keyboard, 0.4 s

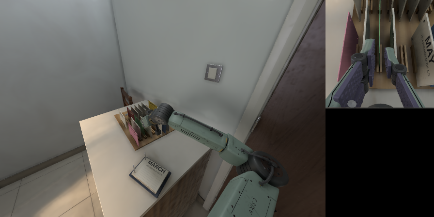R -107 402 525, -45 65 61, 81 0 59, 14. Base. Camera 553, 0 50 87, 100 0 0

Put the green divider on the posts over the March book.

> a15 f37 w21
